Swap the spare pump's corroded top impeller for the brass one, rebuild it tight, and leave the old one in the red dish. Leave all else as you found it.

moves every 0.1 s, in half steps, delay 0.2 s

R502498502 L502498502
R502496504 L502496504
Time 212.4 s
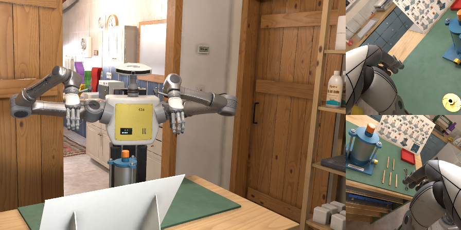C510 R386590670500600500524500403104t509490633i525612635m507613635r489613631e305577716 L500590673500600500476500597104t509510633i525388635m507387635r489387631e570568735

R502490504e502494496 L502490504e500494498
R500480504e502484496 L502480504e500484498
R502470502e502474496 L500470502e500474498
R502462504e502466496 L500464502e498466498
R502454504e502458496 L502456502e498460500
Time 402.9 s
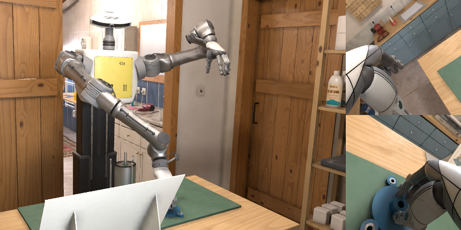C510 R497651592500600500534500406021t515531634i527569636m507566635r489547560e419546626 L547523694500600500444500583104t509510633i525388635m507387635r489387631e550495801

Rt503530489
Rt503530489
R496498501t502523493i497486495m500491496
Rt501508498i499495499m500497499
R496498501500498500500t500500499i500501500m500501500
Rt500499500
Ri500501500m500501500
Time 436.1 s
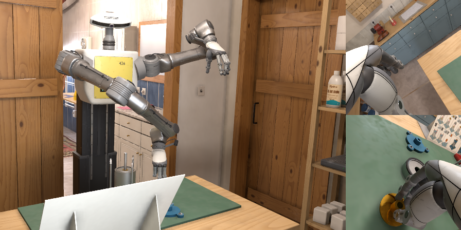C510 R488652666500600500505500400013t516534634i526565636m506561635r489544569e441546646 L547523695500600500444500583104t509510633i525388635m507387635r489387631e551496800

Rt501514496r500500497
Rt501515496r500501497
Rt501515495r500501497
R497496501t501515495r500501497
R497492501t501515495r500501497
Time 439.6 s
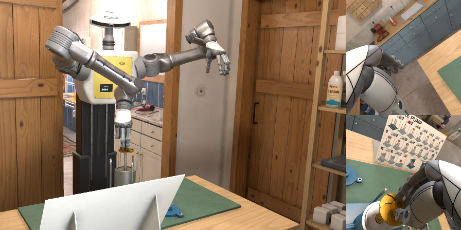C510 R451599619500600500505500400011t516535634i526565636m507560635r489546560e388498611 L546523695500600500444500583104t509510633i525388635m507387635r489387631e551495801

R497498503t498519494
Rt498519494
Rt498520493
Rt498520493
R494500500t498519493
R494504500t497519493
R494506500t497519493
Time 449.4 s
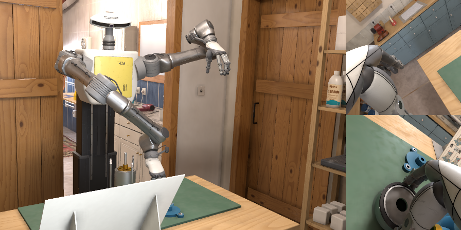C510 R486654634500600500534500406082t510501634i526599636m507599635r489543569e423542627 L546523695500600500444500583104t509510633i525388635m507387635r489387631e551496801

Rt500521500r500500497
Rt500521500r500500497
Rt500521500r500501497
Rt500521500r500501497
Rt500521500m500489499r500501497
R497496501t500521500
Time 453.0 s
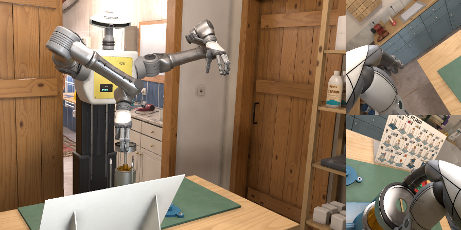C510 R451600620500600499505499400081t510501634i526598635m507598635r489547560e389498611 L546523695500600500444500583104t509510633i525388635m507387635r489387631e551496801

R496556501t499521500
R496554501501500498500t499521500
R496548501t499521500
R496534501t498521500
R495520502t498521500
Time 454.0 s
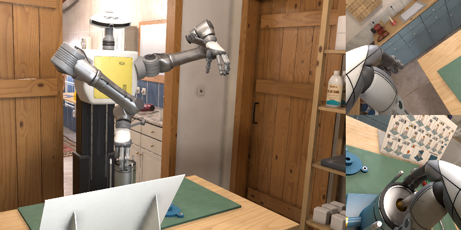C510 R451619620500600500505500400081t510501634i526598635m507598635r489547560e394513610 L547523695500600500444500583104t509510633i525388635m507387635r489387631e551496801

Rt498521500
Rt498521500
Rt498521500
R497500501t498516501i500491501m500492500
Rt499505500i500497500m500497500
Rt500499500i500501500m500501500
R497500501500498500500
Ri500501500m500501500
R497498501t500499500i500501500m500501500
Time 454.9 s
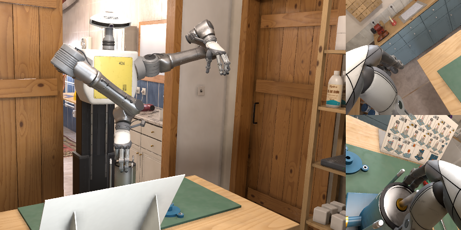C510 R451621619500600500505500400083t510499634i526599635m507598635r489547560e394514610 L546523695500600500444500583104t509510633i525388635m507387635r489387631e551496801

R497494501t500498500i500503500m500503500
R497480501500502500500t499493500i500508500m500509500r500499503
R496460501t499492499i500510500m500511500r500499506
R496444501i500509499m500510500r500499506
R496438501i500504500r500499506
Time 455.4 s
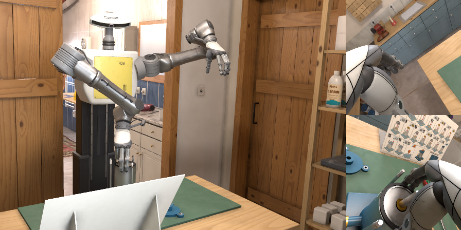C510 R451619620500600500505500400092t510495634i526603635m507603635r489546561e394513610 L547523695500600500444500583104t509510633i525388635m507387635r489387631e551496801

R497446501i500502500r500498505
R497460501r500498504
R497478501
Rr500500501
hold
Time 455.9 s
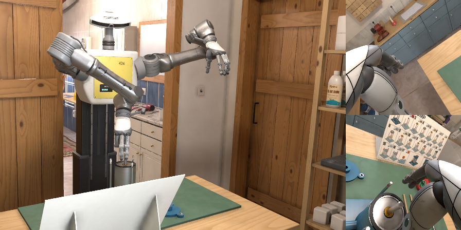C510 R451606620500600500505500400104t509490633i526613635m507613635r489544570e390503611 L546523695500600500444500583104t509510633i525388635m507387635r489387631e551496801

hold
R499478497500498500500t501505501i500498501m500498500
R508456494500496500500t501509501i500495501m500495500
R537456479500492500500t502511501i500492501m500491500
R566472462500490500500t502511500i500490500m500490500
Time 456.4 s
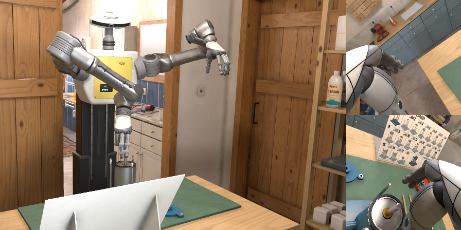C510 R451604619500600500505500400104t509491633i526612635m507612635r489544571e390502611 L547523695500600500444500583104t509510633i525388635m507387635r489387631e551496801

R586486450500490500500t502510500i500490499m500489500e539502510
R594496444501490498500t502511500i500491499m500489500e547514510
R596502445501488498500t502511500i500491500m500489500e551522512
R591510445499488497500t502511500i500490500m500489500
R583530451499488497500t501504500i500489500m500489500
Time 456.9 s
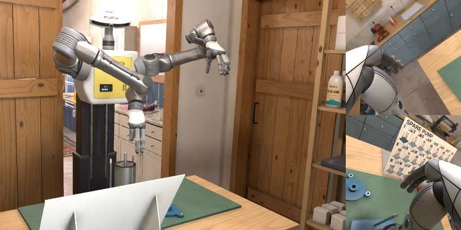C510 R469597609499600500513501401073t512507634i526597635m507597635r489544571e396499613 L547523695500600500444500583104t509510633i525388635m507387635r489387631e551495801

R575552456499490497500t500503500i500494500m500495500
R559578466499490497500t500502500i500495500m500495500
R541596474498488495500t500503500i500497500
R527608484498488495500t500501500i500499500m500499500
R519608488499488497500t500508499i499495499m500495499r500500499
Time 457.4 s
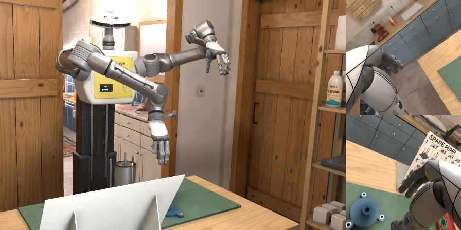C510 R490608597498600501523501403051t513517634i526585635m507584635r489544571e409512616 L546523695500600500444500583104t509510633i525388635m507387635r489387631e551496801

R516598491499490497500t500501500i500499500m500499500r500500501
R513584494499492497500t500506500i500496500m500496500r500500499
R508564496497494497500t500497501i500501501m500502501r500500501
R503542497497496497500m500502500
R500520500499498497500i500502500
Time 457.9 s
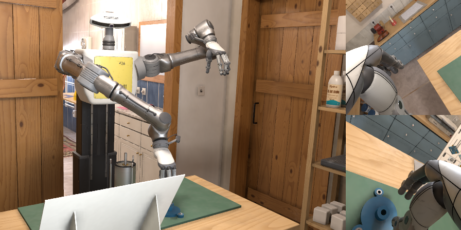C510 R496631593499600501531501405043t514522634i525581635m507580635r489544571e416532621 L546523695500600500444500583104t509510633i525388635m507387635r489387631e551495801

hold
hold
hold
R496518501
R497536501
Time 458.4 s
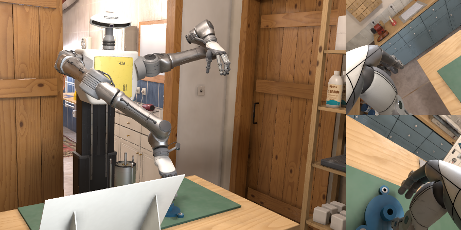C510 R498639593500600500534500406046t513520634i526582635m507582635r489544572e418537622 L546523695500600500444500583104t509510633i525388635m507387635r489387631e551495801

R497544503
R497542503
R495532502
R497520503
R496512501
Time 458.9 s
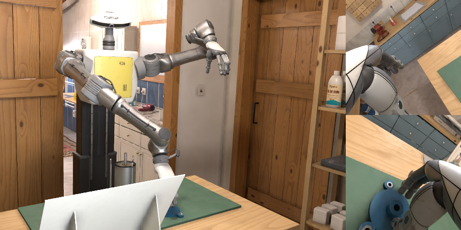C510 R497648593500600500533500406046t513520634i526582635m507582635r489544572e419544625 L547523695500600500444500583104t509510633i525388635m507387635r489387631e551496801

R496510501
hold
hold
hold
hold
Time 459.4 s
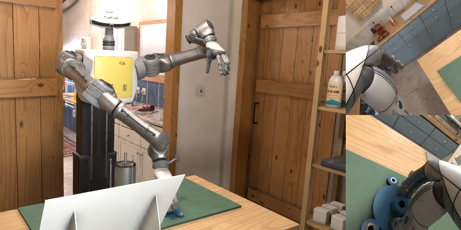C510 R497652593500600500533500406046t513520634i526582635m507582635r489544572e420547627 L546523695500600500444500583104t509510633i525388635m507387635r489387631e551496801

hold
hold
R497496503
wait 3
Rt501505500i500497500m500497500
R496498501t501506500i500495500m500495500
Rt501506500
Rt501505500i500495500m500495500
Rt501505500i500495500m500495500
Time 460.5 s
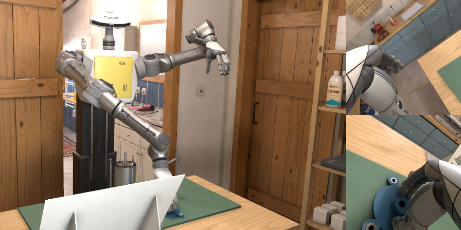C510 R497652593500600500533500406040t514523634i526579635m507580635r489544572e420547627 L547523695500600500444500583104t509510633i525388635m507387635r489387631e551496801

R497498501i500495500m500495500
Rt501505500i500495500m500495500
Rt501505500i500495500m500495500
Rt500500499i500495500m500495500
Ri500500499m500495500
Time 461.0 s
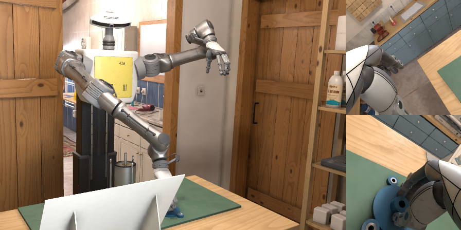C510 R497652593500600500533500406027t515529635i526572635m507572635r489544572e420547627 L546523695500600500444500583104t509510633i525388635m507387635r489387631e551496801

Rt501512497i499494498m500496498r500500499
R497498503500498500500t503525493i498490497m499492496r500500497
Rt503529491i498487496m499491495
Rt502522493i498489497m500492496r500500497
Rt502521494m500492497r500500497
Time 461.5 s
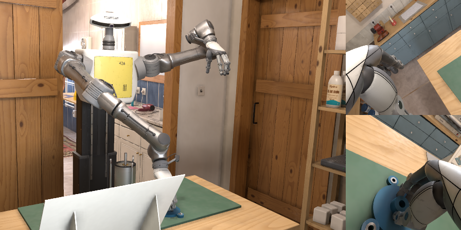C510 R497652593500600500534500406022t515531634i526571635m506569635r489544570e420547627 L546523695500600500444500583104t509510633i525388635m507387635r489387631e551496801

Rt502521493i498488497r500500497
Rt502523492i499487496m500491496r500500497
Rt502526491i498486496m500490496r500500497
Rt503529489i498484495m500489495r500501497
Rt503530489m499488495r500501497
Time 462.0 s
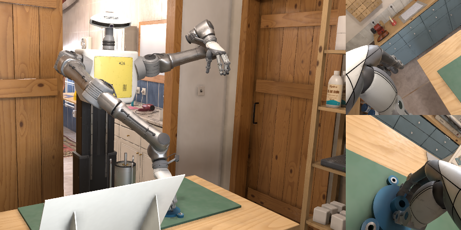C510 R497652593500600500534500406022t515532634i526571635m507568635r489544565e420547627 L546523695500600500444500583104t509510633i525388635m507387635r489387631e551496801

R498496499t503529489
R498492499t503529489r500501498
R497488501t503530489m500489495
R497474501t502529489r500501499
R496454501t502529489r499501499
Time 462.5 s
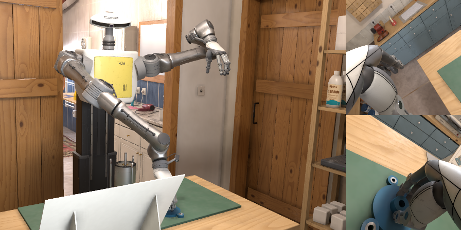C510 R497652593500600500534500406021t516532634i526571635m506568635r489545562e420547627 L547523695500600500444500583104t509510633i525388635m507387635r489387631e551496801

R493430502500502500500t502529489
R487408506500506500500t502529489
R484392509500508500500t502529489
R481386512500510500500t502529489
R479388512502510501500t502529489
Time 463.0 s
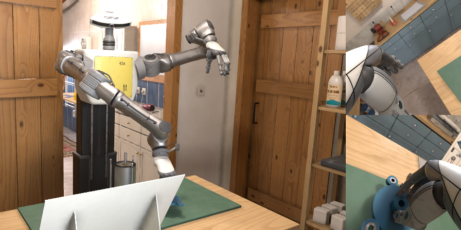C510 R496637593500600499532499405021t516532634i526571636m506568635r488546560e417537622 L547523695500600500444500583104t509510633i525388635m507387635r489387631e551495801

R479388512502510501500t502529489
R474388512502510501500t502529489
R469390517502512501500t502529489
R455400524501512503500t502529489
R439416536501510503500t502529489
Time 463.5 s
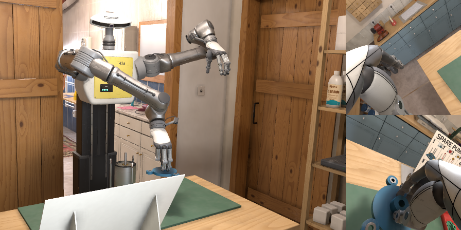C510 R491610596501600500523499403021t516532634i526571636m506568635r488546560e410515617 L547523695500600500444500583104t509510633i525388635m507387635r489387631e551495801

R421440544502510501500t502529489
R410464551502512501500t502529489i497483494
R403482553501512503500t501529489
R402492554501510503500t501529489
R405494553501510503500t501529489
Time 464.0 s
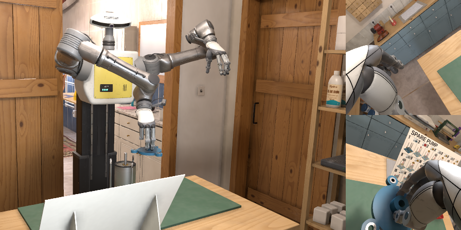C510 R474595607501600500514500401021t516532634i526571636m506568635r488546560e398499614 L546523695500600500444500583104t509510633i525388635m507387635r489387631e551495801

R412496550501510503500t501529489
R428502540501510503500t501529489
R452512528t501529489
R473512516501504503500t501529489
R487506506t501529489
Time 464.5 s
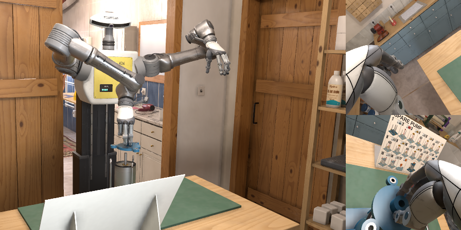C510 R453595618501600500505500400021t516532634i526571635m506568635r488546560e388495612 L546523695500600500444500583104t509510633i525388635m507387635r489387631e551495801

Rt501529489
Rt501529489
Rt501529489
R497496503t501529489
R496500505t501529489
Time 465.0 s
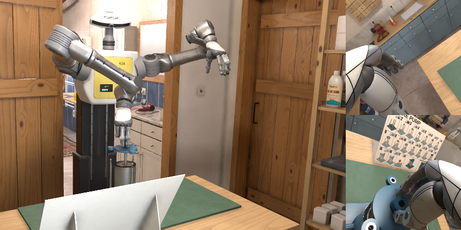C510 R451597619500600500504500400021t516532634i526571635m506568635r488546560e388497611 L547523694500600500444500583104t509510633i525388635m507387635r489387631e551496801

R496504505500502500500t501529489
R495506502t501529489
R496506501t500529489
R496506501t500529489
R497506503499500497500t500529489e506506500
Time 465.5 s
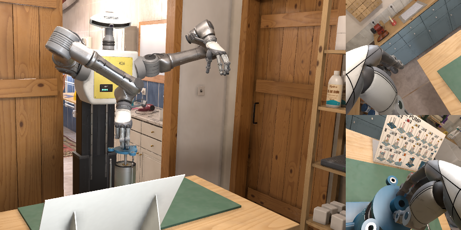C510 R451599620499600500503500400021t516532634i526571635m506568635r488546560e389498611 L547523695500600500444500583104t509510633i525388635m507387635r489387631e551496801

R497506503t500529489e508506501
R497506503t500529489e506506500
R497506501t500529489e504508499
R496506501t500529489e506510502
R496506501t500529489e506508502
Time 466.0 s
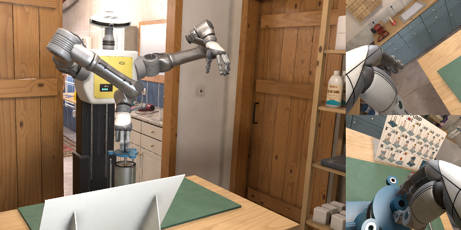C510 R451602620500600500503500400021t516532634i526571635m506568635r488546560e390500611 L547523695500600500444500583104t509510633i525388635m507387635r489387631e551495801

R496506501t500529489
R497504501t500529489
R496506501t500529489
R496506501t500529489m500490496
R497506501t500528489
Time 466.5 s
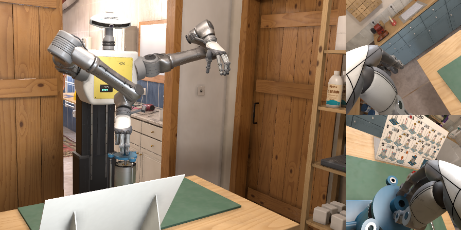C510 R451605620500600500503500400021t516532634i526571635m506568635r488546560e391502611 L547523695500600500444500583104t509510633i525388635m507387635r489387631e551496801

R497506501t500528489
R497506501t500528489
R497506503t499528489
R497504503t499528489
R496506501t499528489
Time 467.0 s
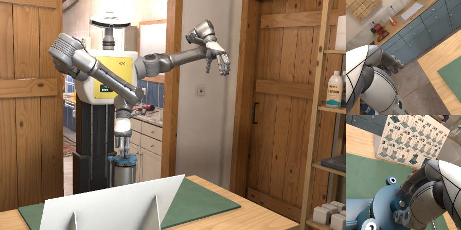C510 R451608620500600500503500400021t516532634i526571635m506568635r488546560e392504611 L547523695500600500444500583104t509510633i525388635m507387635r489387631e551496801

R496506501t499528489
R497506501t499528489
R497506501t499528489
R497506501t499528489
R496502501t499528489
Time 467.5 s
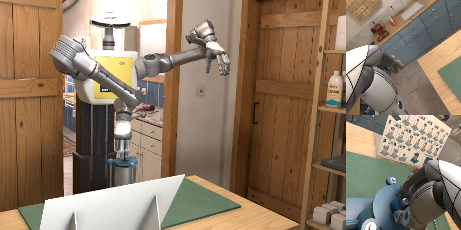C510 R451611620500600500503500400021t516532634i526571635m506568635r488546560e392506611 L547523695500600500444500583104t509510633i525388635m507387635r489387631e551496801

R496498501t499528489
Rt499528489
Rt499528490
Rt499528490
R497494501t499528490
Rt499528489
Rt499528489
Rt499528489
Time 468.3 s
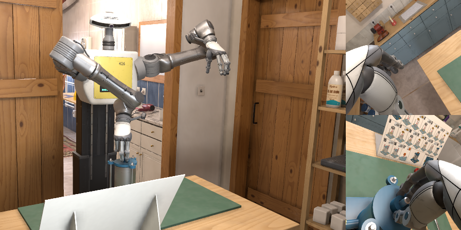C510 R451612620500600500503500400021t516532634i526571635m506568635r488546560e393507611 L547523695500600500444500583104t509510633i525388635m507387635r489387631e551496801

Rt498528489
Rt498528490
Rt498528490
Rt498528490
R496498501t498520493i498488496m500493497
R496500501t499506498i499496499m500498499
R497502501t500499500i500501500m500501500
hold
Ri500501500m500501500
Rt500499500i500501500m500501500
R496496501t500497500i500503500m500503500
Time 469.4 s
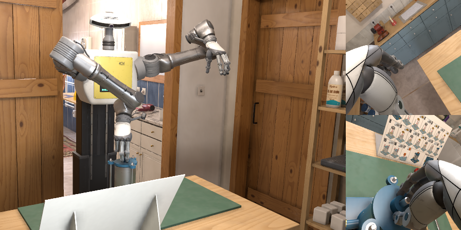C510 R451612620500600500503500400025t515530634i526573636m506570635r488546560e393508611 L546523695500600500444500583104t509510633i525388635m507387635r489387631e551496801

R496482501t499492500i500507500m500508500r500499504
R497464501t498490500i500510500m500511500r501497507
R497448501i500507500r501497507
R495444502i500503500r500499506
R496452501t500499500r500500504
R496468501r500500503
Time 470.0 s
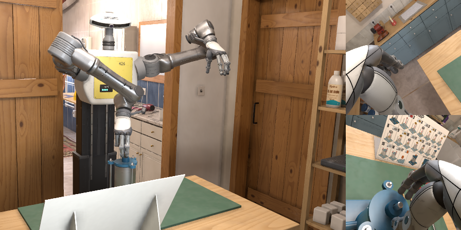C510 R451605620501600500503500400046t514520634i526582636m506581635r489543567e391503611 L547523695500600500444500583104t509510633i525388635m507387635r489387631e551496801

R497484501
R497494501r500500501
hold
hold
hold
